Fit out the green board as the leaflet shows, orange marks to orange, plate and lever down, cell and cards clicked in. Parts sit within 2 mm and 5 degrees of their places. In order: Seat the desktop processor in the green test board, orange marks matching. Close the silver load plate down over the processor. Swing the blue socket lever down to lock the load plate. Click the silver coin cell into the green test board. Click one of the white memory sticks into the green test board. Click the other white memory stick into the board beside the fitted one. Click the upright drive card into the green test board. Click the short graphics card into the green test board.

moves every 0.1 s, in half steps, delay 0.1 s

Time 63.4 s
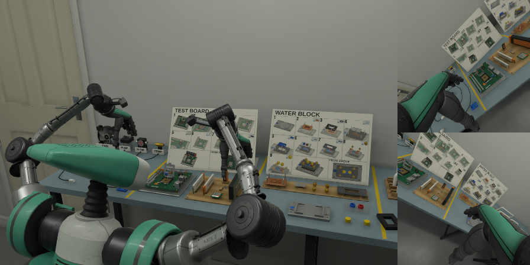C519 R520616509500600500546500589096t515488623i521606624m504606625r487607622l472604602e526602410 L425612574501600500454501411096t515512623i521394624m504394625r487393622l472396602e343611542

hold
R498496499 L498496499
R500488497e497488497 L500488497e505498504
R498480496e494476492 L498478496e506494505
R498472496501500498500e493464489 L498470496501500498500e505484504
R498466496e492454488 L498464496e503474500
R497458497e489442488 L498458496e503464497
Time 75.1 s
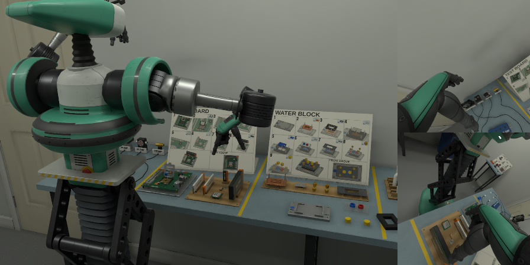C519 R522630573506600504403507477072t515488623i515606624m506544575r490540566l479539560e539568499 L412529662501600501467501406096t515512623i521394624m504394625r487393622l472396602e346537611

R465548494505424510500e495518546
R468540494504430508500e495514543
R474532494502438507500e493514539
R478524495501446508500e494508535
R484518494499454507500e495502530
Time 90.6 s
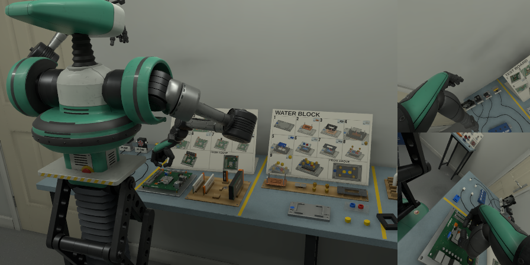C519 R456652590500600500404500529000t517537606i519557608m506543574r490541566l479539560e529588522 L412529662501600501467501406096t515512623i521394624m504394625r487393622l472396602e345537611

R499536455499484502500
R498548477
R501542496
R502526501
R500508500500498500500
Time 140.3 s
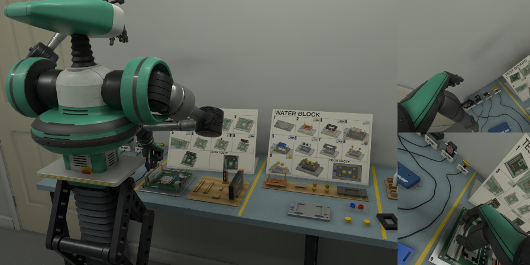C519 R440660612493598484535517592018t515529624i523565625m506558620r490540566l478539559e506593552 L411529661501600501467501406096t515512623i521394624m504394625r487393622l472396602e346537611

Rm501536509
Rm501537509
R502534494
R500520494
R495506493m501536509e499496504
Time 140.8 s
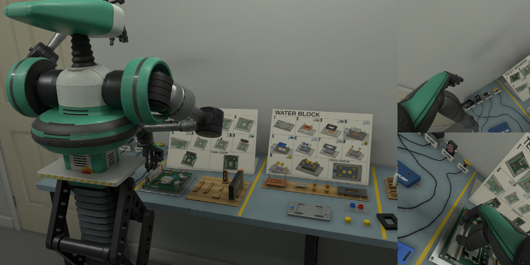C519 R440661611493598484535518592020t515528625i523565625m506561621r490540566l478539559e506593552 L411529661501600501467501406096t515512623i521394624m504394625r487393622l472396602e346537611

R493498496
R496496502
R499498502m501526505
R500498503m501520503
R502492501m501514502
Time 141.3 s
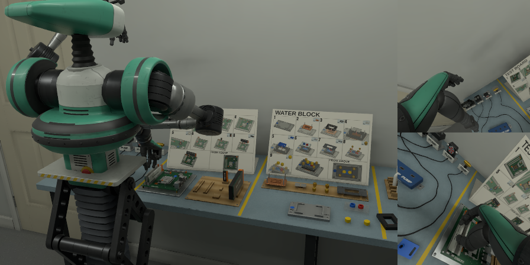C519 R438658610493598482535519591030t515528625i523565625m506580629r490540566l478539559e506592553 L412529661501600501467501406096t515512623i521394624m504394625r487393622l472396602e346537611

R502484501m501508501
R502486501m501499500
Rm500482497
R500498500m499479496
Rm499483496
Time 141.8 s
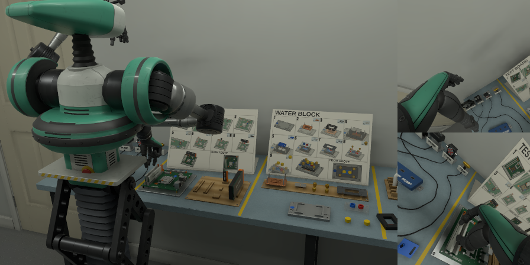C519 R438655610493598481535520591028t515528625i523565625m507578628r490540566l478539559e507591553 L412529662501600501467501406096t515512623i521394624m504394625r487393622l472396602e346537611

R503498500
R525500498
R553502493503500500500
R580502489506500500500
R597502488507500498500e567474449
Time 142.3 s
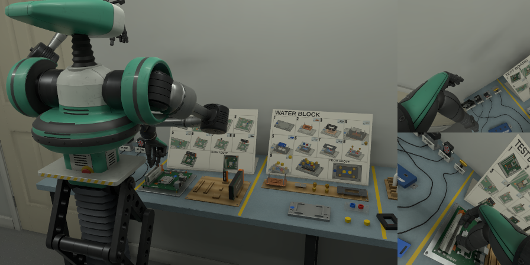C519 R446655610493598483535519592022t515528625i523565625m506566625r490540566l478539559e511590551 L411529662501600501467501406096t515512623i521394624m504394625r487393622l472396602e346537611

R605502487507500495500e566468443
R605502487507500495500e561470437
R605504487505500497500e557472433
R605504487507500498500e551470433
R605502487507500498500e546468434
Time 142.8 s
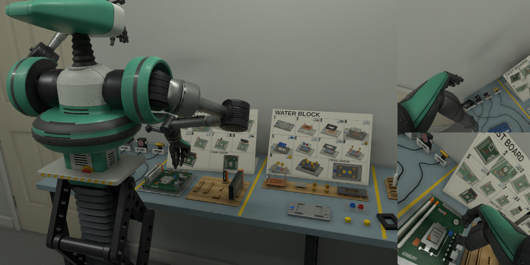C519 R473656606496599489536512593022t515528625i523565625m506566625r490540566l478539559e527583535 L412529662501600501467501406096t515512623i521394624m504394625r487393622l472396602e345537611

R607502485507500498500e538468433
R607502485507500498500e532468435
R605502487508500496500
R601502489508500496500
R597502488505502497500
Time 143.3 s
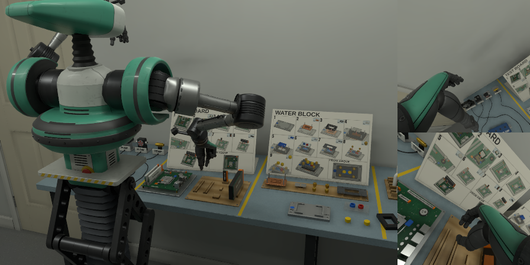C519 R500657603498600496536505593022t515528625i523565625m506566625r490540566l478539559e536575518 L412529662501600501467501406096t515512623i521394624m504394625r487393622l472396602e346537611

R586502489504500498500
R570502491504500498500
R552502494504500498500
R538500495
R521500497503500500500
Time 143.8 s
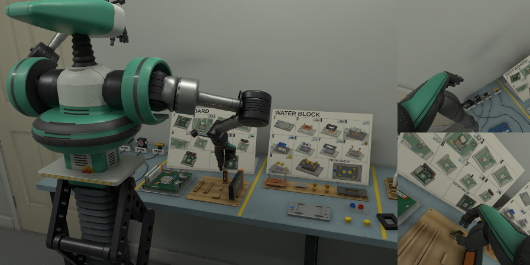C519 R519657600499600499536501593022t515528625i523565625m506566625r490540566l478539559e539570507 L412529662501600501467501406096t515512623i521394624m504394625r487393622l472396602e346537611

R508498499
hold
hold
hold
R499514502
R499528502
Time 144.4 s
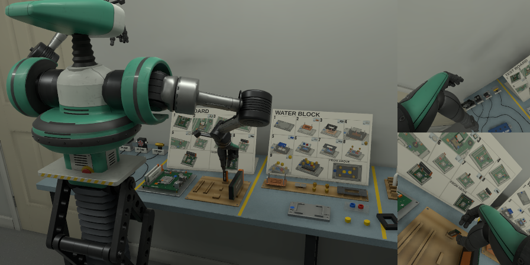C519 R521657600499600500536500593022t515528625i523565625m506566625r490540566l478539559e539569506 L412529662501600501467501406096t515512623i521394624m504394625r487393622l472396602e346537611

R500532500
R498526499
R500514500
hold
R500500500
